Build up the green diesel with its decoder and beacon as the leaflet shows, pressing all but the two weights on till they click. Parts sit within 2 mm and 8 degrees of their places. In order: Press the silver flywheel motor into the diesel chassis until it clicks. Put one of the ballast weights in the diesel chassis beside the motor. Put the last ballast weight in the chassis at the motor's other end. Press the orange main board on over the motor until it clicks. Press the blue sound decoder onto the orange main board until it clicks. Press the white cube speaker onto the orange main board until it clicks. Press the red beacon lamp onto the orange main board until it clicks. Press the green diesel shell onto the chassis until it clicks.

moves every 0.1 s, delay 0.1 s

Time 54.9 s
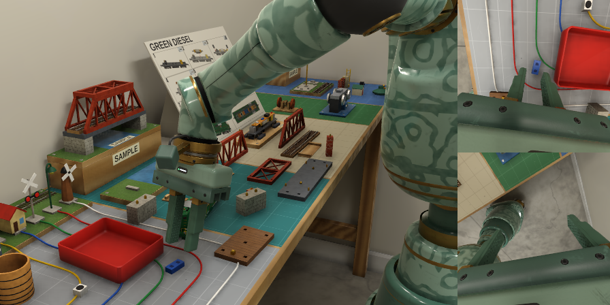C520 R630534609500600501565500576110e693461579 L483596409484597479421500561027e532502376

L496509499
L493518499
L494518498500501499500
L497514498
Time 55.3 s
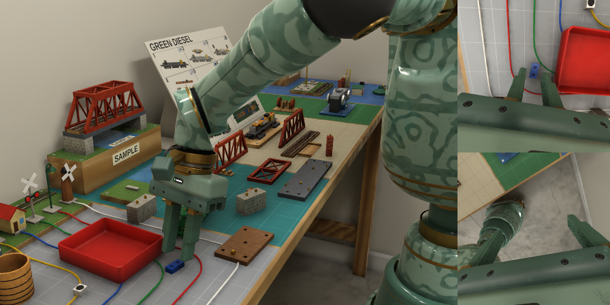C520 R630534609500600500565500576110e693461579 L481601408484597479421500561027e529504377

L499508498
L500504499
hold
hold
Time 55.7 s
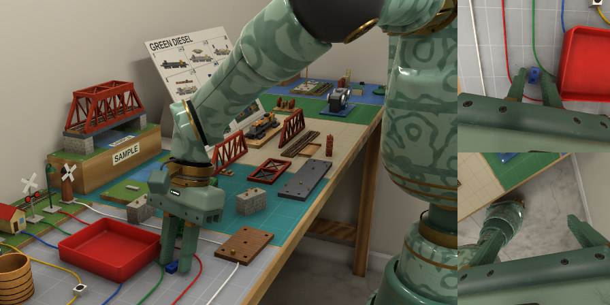C520 R630534609500600501565500576110e693461579 L480604408484597479422501562027e527505378

L500500500500500500473
hold
hold
hold
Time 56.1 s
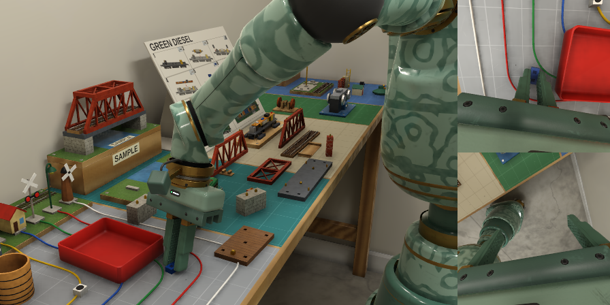C520 R630534609500600501565500576110e693461579 L480604408484597479422501562012e527505379

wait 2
L502489502
L504478505
L506465509500505500500e519494489
L509456516500511500500
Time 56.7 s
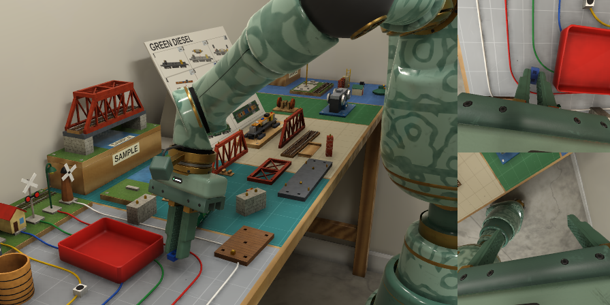C520 R630534609500600501565500576110e693461579 L481598409484597480422500563012e529503377

L512459530500517500500
L514468544499522500500
L514478554499526500500
L515487559500529500500
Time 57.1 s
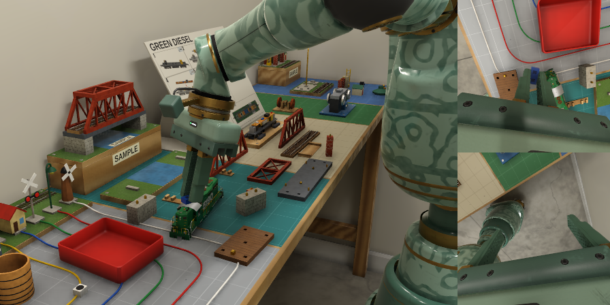C520 R630534609500600501565500576110e693461579 L486582424479596485442500582012e533501375

L515494561500531500500
L514498561500532500500
L514499561501533500500
L515499561501534500500
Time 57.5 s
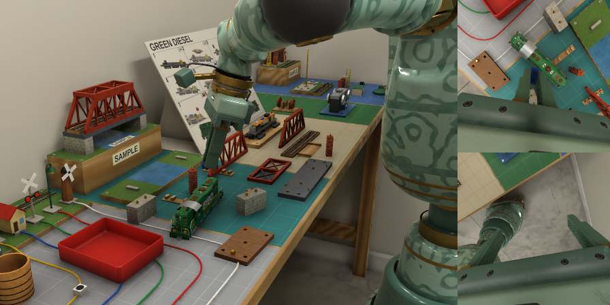C520 R630534609500600501565500576110e693461579 L492579451474597496487501599012e520506383

L515499562500535500500e464516538
L515500562500536500500
L515499561501536500500
L516499560501536500500
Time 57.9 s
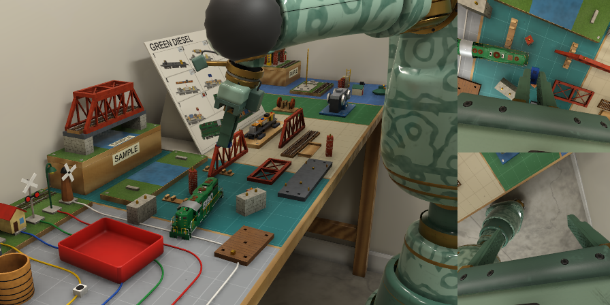C520 R630534609500600501565500576110e693461579 L498579479476597509540501592012e504514400

L516499561501537500500
L516499561501536500500
L516499561501535500500
L517499560501535500500
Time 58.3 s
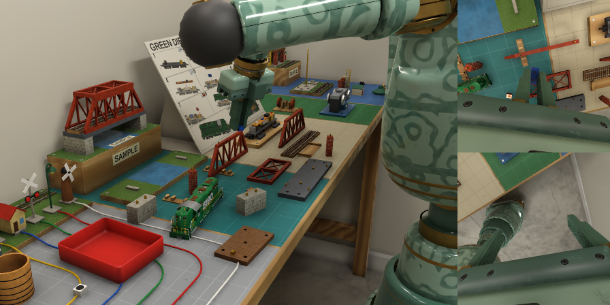C520 R630534609500600501565500576110e693461579 L505579506485597521582501557012e494519422

L517499559501534500500
L516499559501532500500
L516500559501531500500
L516500560501530500500
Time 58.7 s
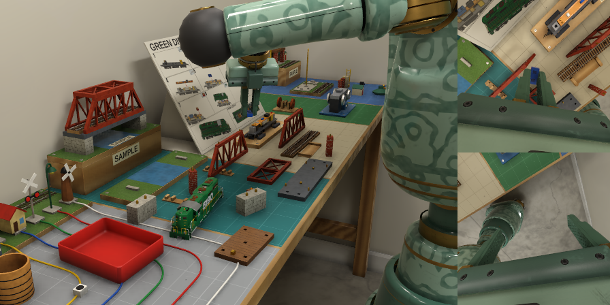C520 R630534609500600501565500576110e693461579 L512579532498597525600500509012e492524446

L515502559501527500500
L515504558501525500500
L514510554501522500500
L512515547501517500500
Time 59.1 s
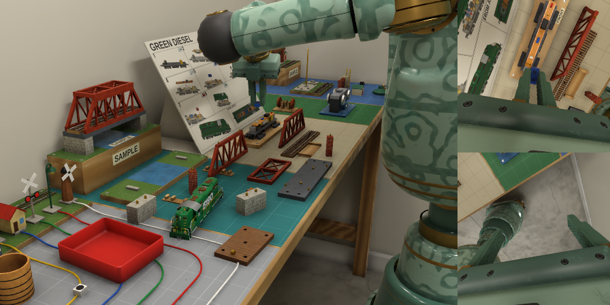C520 R630534609500600501565500576110e693461579 L519581558508597524594500467012e497527472

L507518532501509500500
L503519517
L500513505
L498505500501499500500
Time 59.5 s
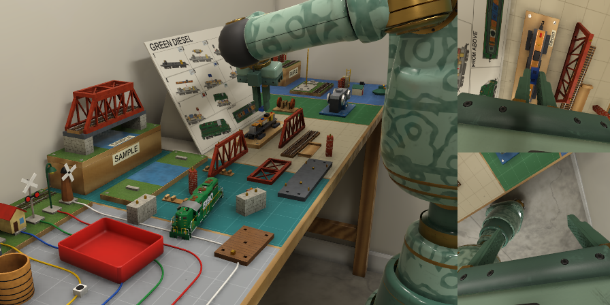C520 R630535609500600501565500576110e693461579 L523588570511597522590500456012e506531486

hold
hold
hold
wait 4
L500505499
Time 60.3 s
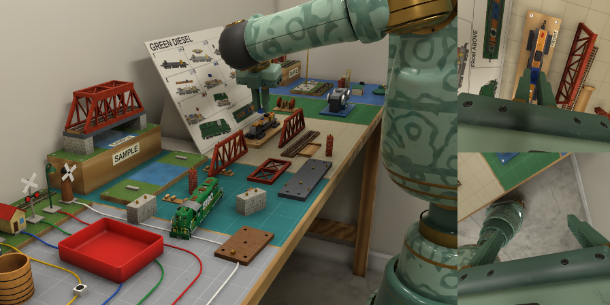C520 R630534609500600500565500576110e693461579 L522589570511597523590500456012e507532486

L501510499499500500500
L501510499
L501507500
L500504500
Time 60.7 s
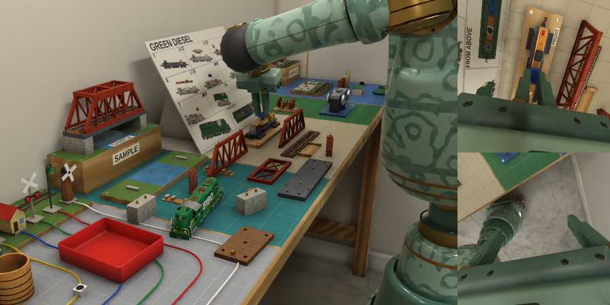C520 R630534609500600500565500576110e693461579 L522592570511597522590500456012e507534486

L500503500
L500502499
L500503499
hold
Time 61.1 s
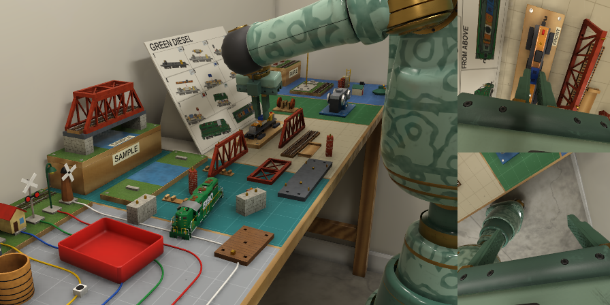C520 R630534609500600501565500576110e693461579 L522594570511597523590500456012e508534486

hold
L500507500
L500511500
L500513499
L499514499
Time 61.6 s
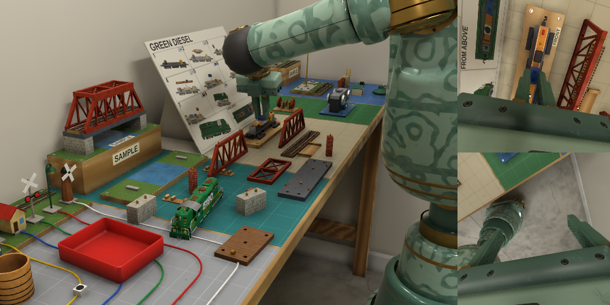C520 R630534609500600501565500576110e693461579 L522594570511597523590500456012e508535486

hold
L500513499
L500508499
L500503499
L500500499
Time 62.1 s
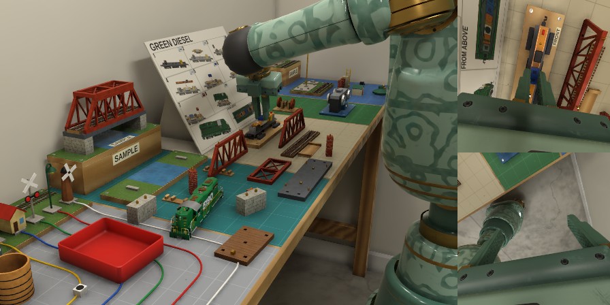C520 R630535609500600501565500576110e693461579 L522594570511597523590500456012e508535486

L500498499
L500497499
hold
hold
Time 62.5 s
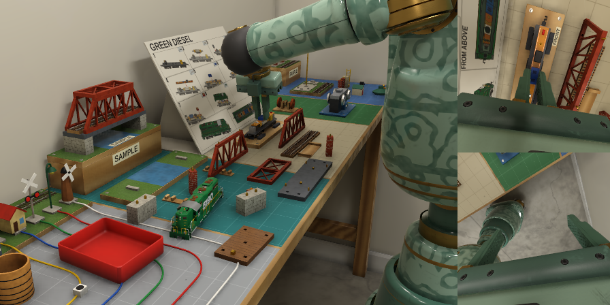C520 R630534609500600500565500576110e693461579 L522594570511597522590500456012e508535486

hold
L500500499
L500501499500500501515
hold
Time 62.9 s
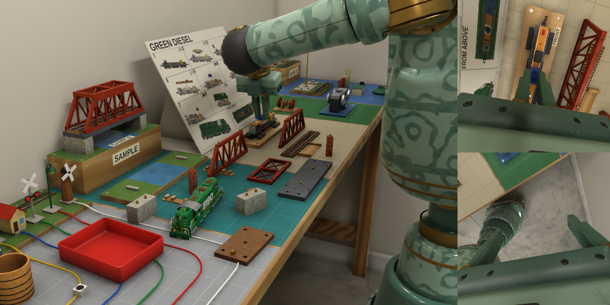C520 R630534609500600500565500576110e693461579 L522594570511597523590500456012e508535486

L500500499500500500500
hold
hold
hold
hold
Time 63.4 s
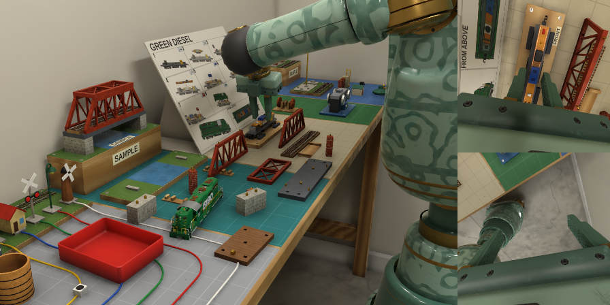C520 R630534609500600500565500576110e693461579 L522594570511597523590500456027e508535486

hold
L501499500
hold
L501500500
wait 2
L499490497
L498479493
L492473480
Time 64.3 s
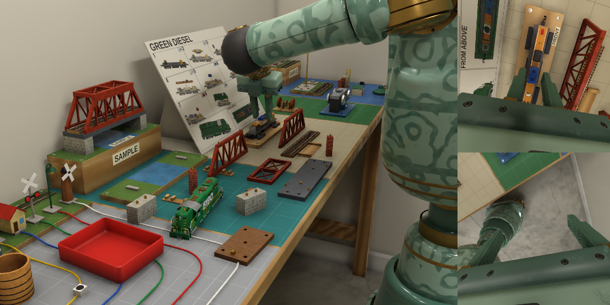C520 R630535609500600500565500576110e693461579 L522592570511597523590500456027e507534486

L486473466499500500500
L480478455498500500500
L477486448498500501500
L476493444498500501500
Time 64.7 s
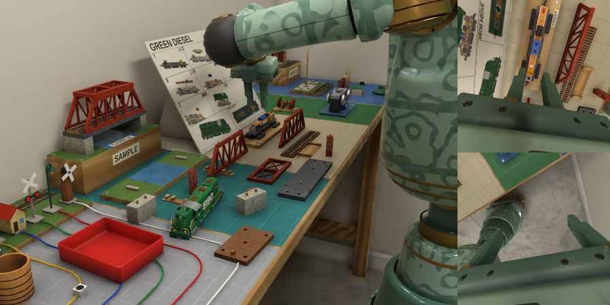C520 R630534609500600500565500576110e693461579 L517582557510597522590500456027e499528474

L475497443498500500500
L476499444497499500500
L475500443497499501500
L475501443497500501500
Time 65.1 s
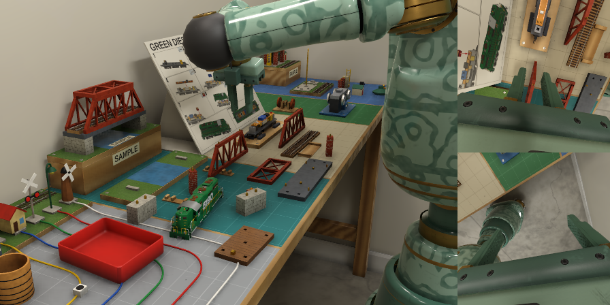C520 R630534609500600500565500576110e693461579 L506579532509598520590500457027e492526450

L476501443497500501500
L475500444497500501500
L475500444497500501500
L475501443497500501500
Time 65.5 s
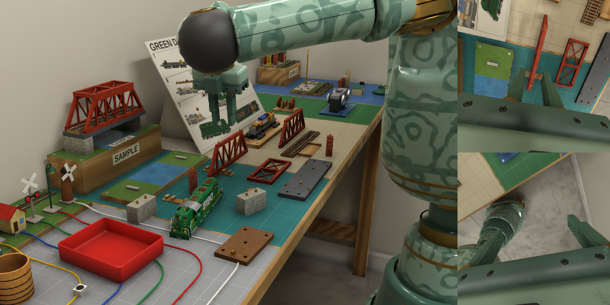C520 R630534609500600500565500576110e693461579 L496579508507598516590500457027e494522427

L476501444497499501500
L476501444497499501500
L475500444497500502500
L475500444497500502500
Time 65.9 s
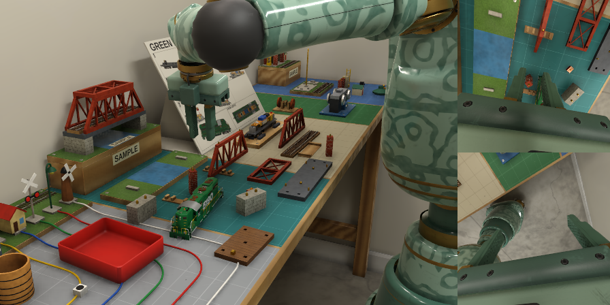C520 R630534609500600500565500576110e693461579 L485580483506599513591500458027e501517406

L475500445497499501500
L476500445497499501500
L476500445497500501500
L475500444497499501500
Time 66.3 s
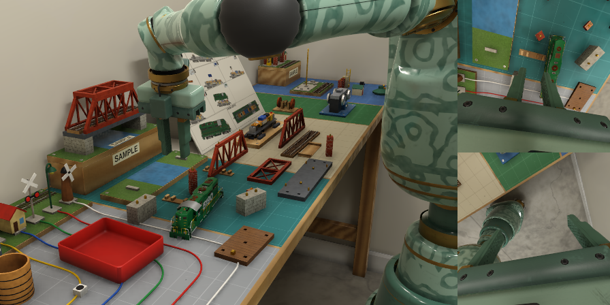C520 R630534609500600500565500576110e693461579 L475580458504600509591500458027e510511393

L475500445497499502500
L476500444497500502500
L476500444
L476501445498499501500
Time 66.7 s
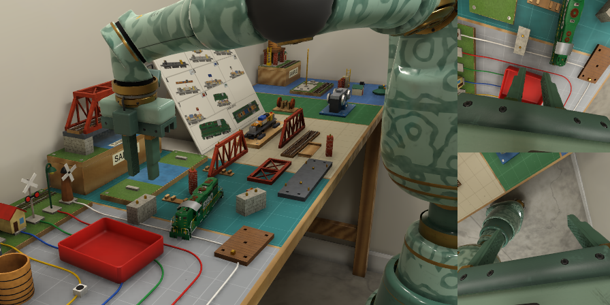C520 R630534609500600500565500576110e693461579 L464580433502600505591500459027e517506386

L476503446497499502500
L475507446
L476513448498500501500
L480524455498500501500
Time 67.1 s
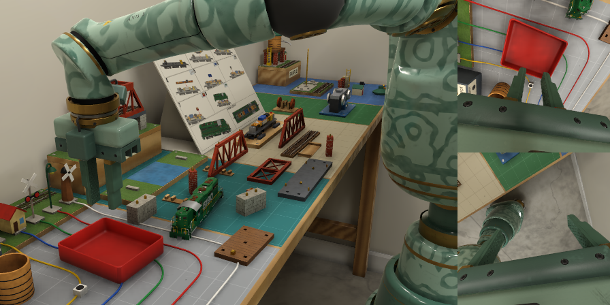C520 R630534609500600500565500576110e693461579 L453581409501600503592500460027e518505385

L484531466498500501500
L491530481
L497524494
L499514500
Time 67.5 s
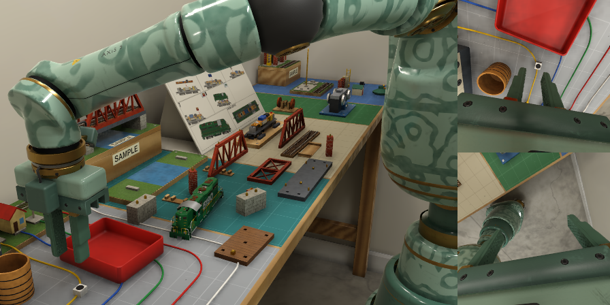C520 R629534609500600500565500576110e693461579 L447592393501600501591499460027e513510389

L500505501
hold
hold
hold
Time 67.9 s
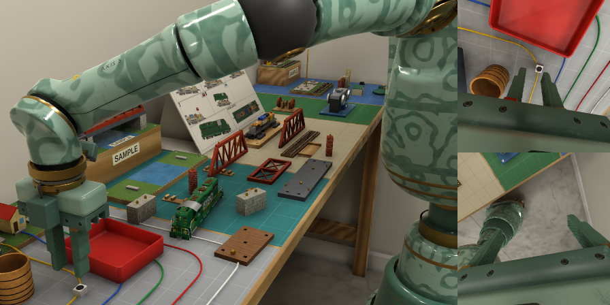C520 R630534609500600501565500576110e693461579 L447596393500600500591500460027e512512390

hold
hold
L500500501
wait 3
L505501499
L509504497
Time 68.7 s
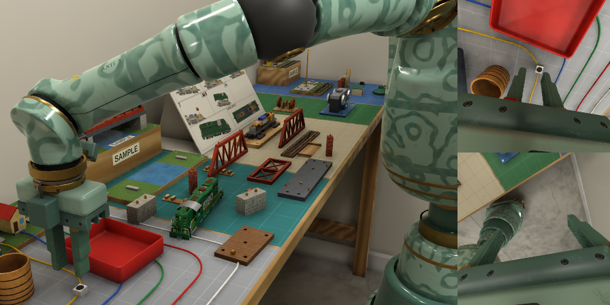C520 R630534609500600501565500576110e693461579 L447596393500600500591500460027e512512390

L507510497500500501500
L502514500
L500515500
L500513500
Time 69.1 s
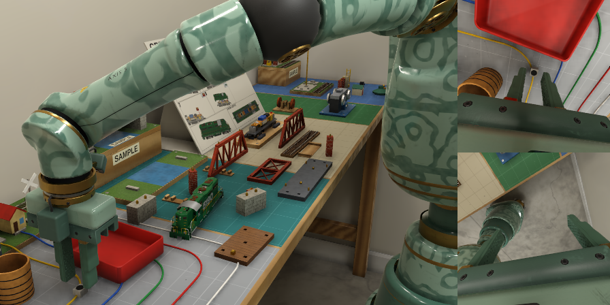C520 R630534609500600501565500576110e693461579 L449601392499600500591501459027e513511389

L501509500
L500504500
L500502500
hold
